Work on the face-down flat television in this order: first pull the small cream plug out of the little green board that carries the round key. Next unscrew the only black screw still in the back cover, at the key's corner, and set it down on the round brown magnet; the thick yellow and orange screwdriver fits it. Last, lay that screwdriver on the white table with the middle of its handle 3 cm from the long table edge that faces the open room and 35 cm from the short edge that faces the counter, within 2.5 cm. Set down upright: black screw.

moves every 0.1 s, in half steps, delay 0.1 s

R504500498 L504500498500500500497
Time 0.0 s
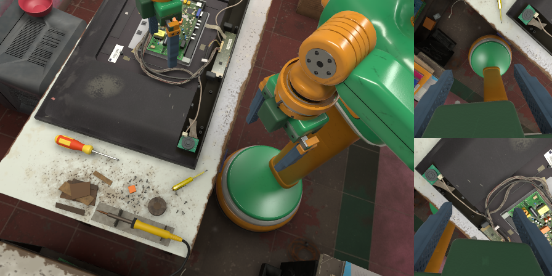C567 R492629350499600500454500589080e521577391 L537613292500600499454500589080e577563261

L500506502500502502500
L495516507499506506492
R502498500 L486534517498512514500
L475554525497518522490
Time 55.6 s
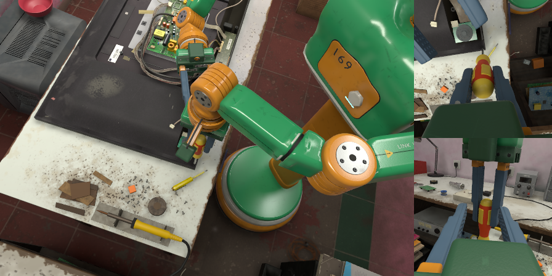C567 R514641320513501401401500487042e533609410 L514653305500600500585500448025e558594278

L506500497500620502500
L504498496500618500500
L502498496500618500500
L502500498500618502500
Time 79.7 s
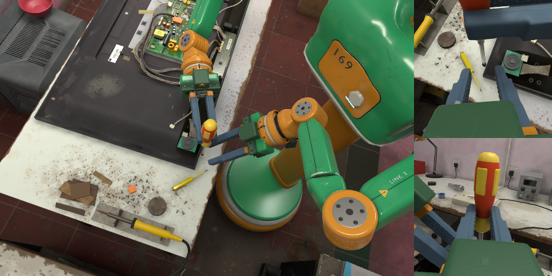C567 R516641304513500401401499487017e529615402 L520664305430571490486500599031e567609262

hold
hold
hold
hold
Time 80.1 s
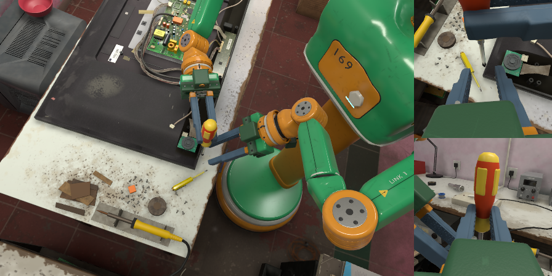C567 R516641304513500401401499487017e529615402 L520664305430571490486500599031e567609262

hold
hold
hold
hold
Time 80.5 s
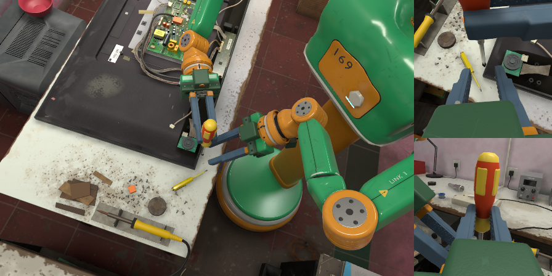C567 R516641304513500401401499487017e529615402 L520664305430571490486500599031e567609262

hold
hold
hold
hold
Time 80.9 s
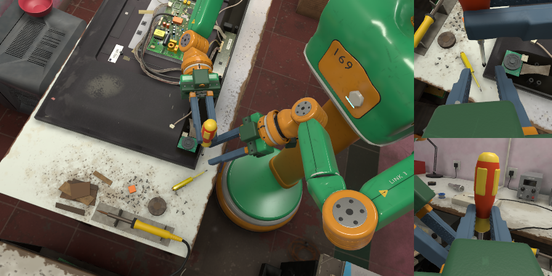C567 R517641304513500401401499487017e529615402 L520664305430571490486500599031e567609262

hold
hold
hold
hold
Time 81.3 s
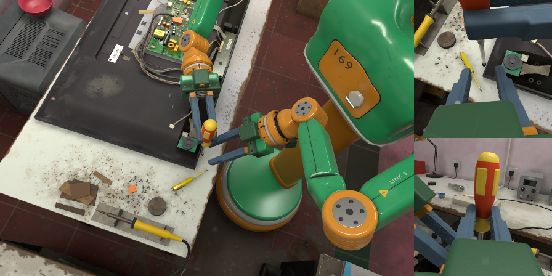C567 R517641304513500401401499487017e529615402 L520664305430571490486500599031e567609262

hold
hold
hold
hold
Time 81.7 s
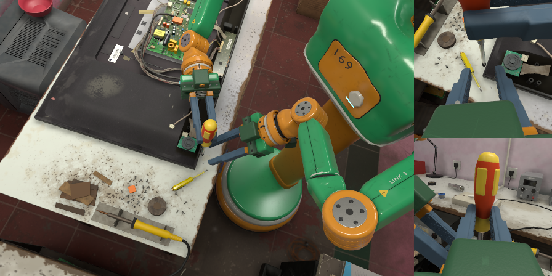C567 R516641304513500401401499487017e529615402 L520664305430571490486500599031e567609262

hold
hold
hold
hold
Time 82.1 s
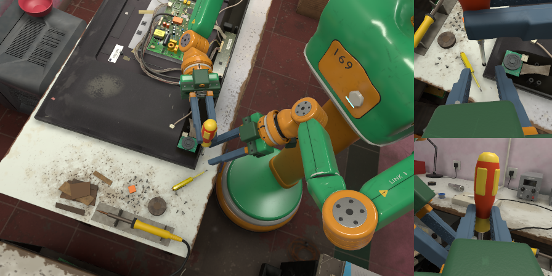C567 R516641304513500401401499487017e529615402 L520664305430571490486500599031e567609262

hold
hold
hold
hold
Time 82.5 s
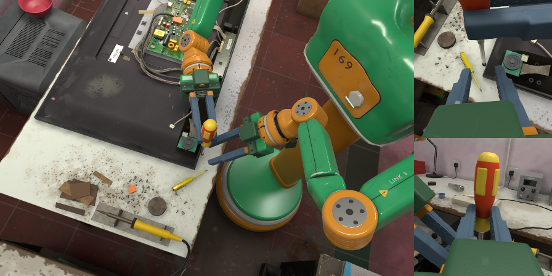C567 R517641304513500401401499487017e529615402 L520664305430571490486500599031e567609262

L498500500500500500497
L492502499500500500496
L484502498500500500497
L482502500
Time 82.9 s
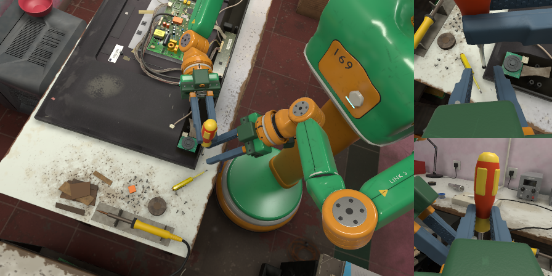C567 R517641304513500401401499487017e529615402 L517664305430571490486500599025e566609262

L484502498500500502497
L490500499
L496498500500500500497
L500498500
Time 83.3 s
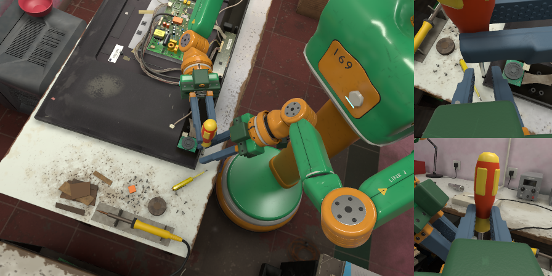C567 R517641304513500401401499487017e529615402 L515664305430571490486500599019e566608263

L502500500500500500497
hold
L502500498502500500497
hold
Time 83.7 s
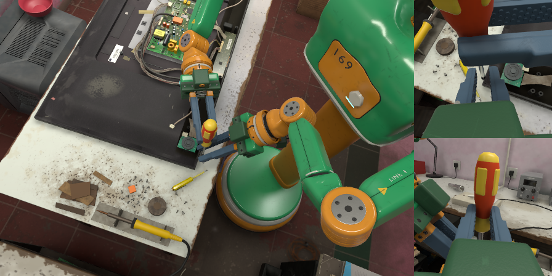C567 R516641304513500401401499487017e529615402 L515665305430571490486500599013e566608263

L502498498500500502497
hold
L504500500500500500497
hold
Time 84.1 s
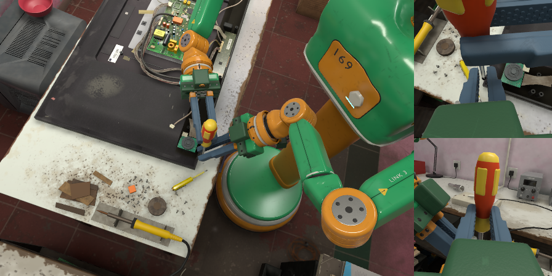C567 R517641304513500401401499487017e529615402 L515665305430570490486500599005e566608263

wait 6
L504500500
hold
hold
hold
L502502498
L502506498
L504512500
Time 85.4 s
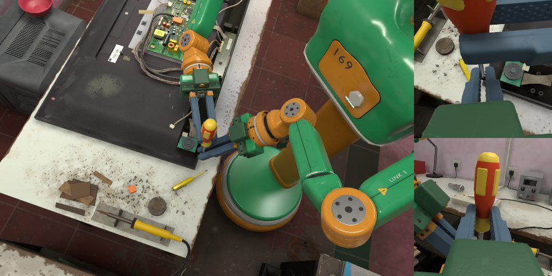C567 R516641304513500401401499487017e529615402 L515665305430571490486500599005e566609263

L508516501
L518520502
L526520501
L525516491
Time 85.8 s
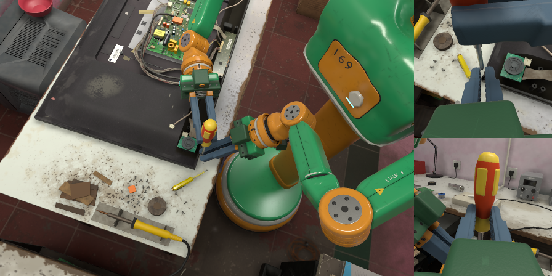C567 R516641304513500401401499487017e529615402 L518669305430570490486500599005e567611263

L517512476
L506506450e512470469
L494506431500498500500e506440464
R498500502504506498500 L467510422500496500500e507446471
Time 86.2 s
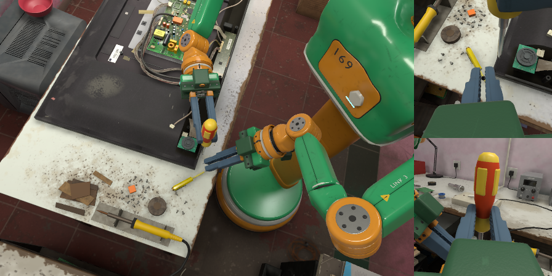C567 R517641304513500401401499487017e529615402 L519671296429570490486500599005e569606257

R493500507513512495500 L436514424
R492504519525522491500 L419518436500494498500
R494514532538532484500 L412520446500494500500
R509534545551536478500 L420526461
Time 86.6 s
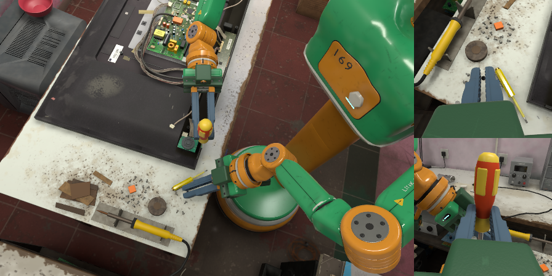C567 R514643309494522403401508507017e532609409 L501676281431571487482500598005e569603256

R520552555562536473500 L431534474500498502500
R532570556567530474500 L453530487
R544588557572520472500 L473522493
R555596561578508473500
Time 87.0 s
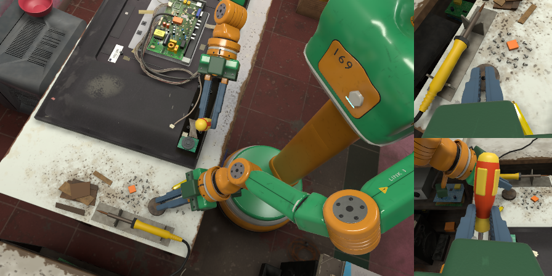C567 R519655320483560422407517532017e535601413 L492681278431571487482500598005e566607262

R559590565581500475500e460520459 L498504500
R556572571583490481500e450522442 L502500502
R550552572580484487500
R538532573577478493500
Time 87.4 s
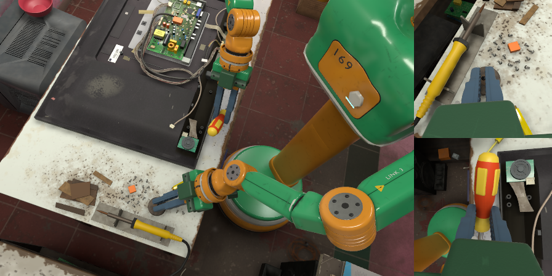C567 R530672336497596473407508536017e526604403 L491682278430571487482500598005e566608262

R526518567571476498500
R517532544546482499500
R510554515520492500500
R506552499
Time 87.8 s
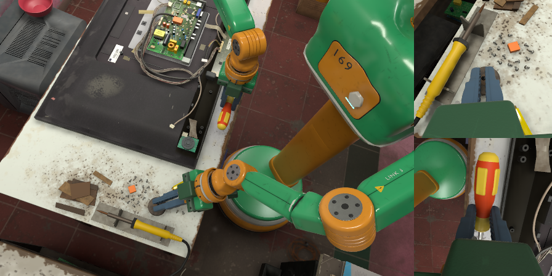C567 R533679344500600500404500528017e520608391 L491682278430571487482500598005e566608262

R504534496
R504516498
R502506498
hold
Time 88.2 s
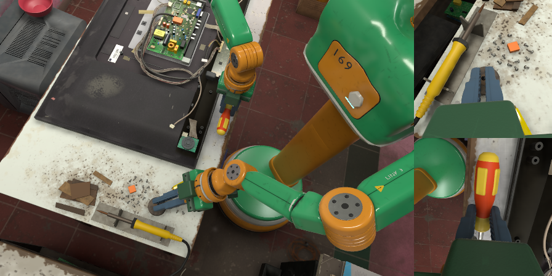C567 R534683344500600500404500527017e520611390 L491682278430571487482500598005e566608262

hold
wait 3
R500498500
hold
hold
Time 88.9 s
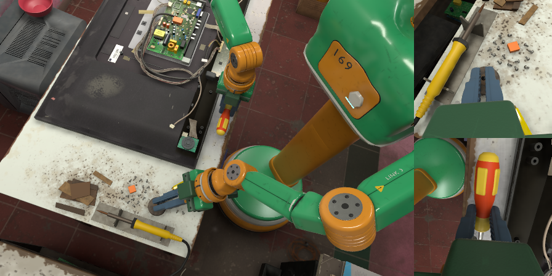C567 R533683344500600500404500528017e520611390 L491682278430571487482500598005e566608262

hold
L502504500496500500500
L500508500492500499500
L500510500490500499500
L500510502492500499500
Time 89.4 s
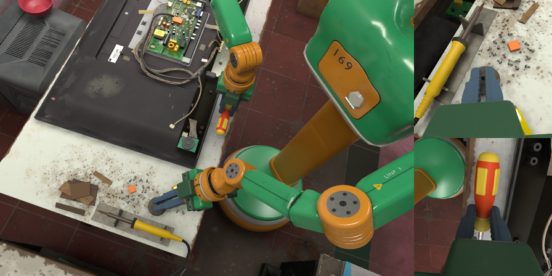C567 R533683343500600500404500527017e520611390 L491683278431570484482505598005e565609265

L502506502494500499500
hold
L502498498500500500500
hold
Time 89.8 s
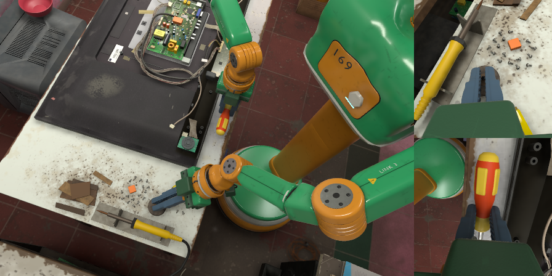C567 R533683344500600500404500527017e520611390 L491684279431570482482507598005e564610266

hold
L504500498
L504502498
hold
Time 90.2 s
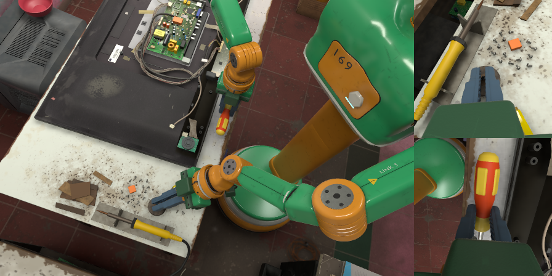C567 R533683344500600500404500527017e520611390 L491685278431570482482507598005e565610266

L502502500
L502502500
L502502498
L504502498
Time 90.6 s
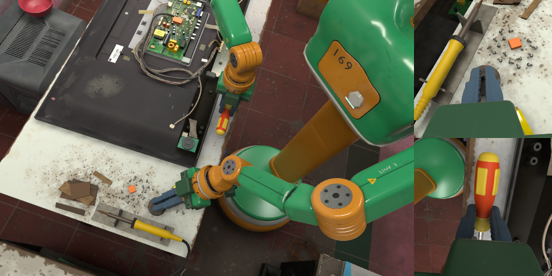C567 R533683344500600500404500527017e520611390 L491685279431570482482507598005e564610266

L504502498
L502502500
L502502500
hold
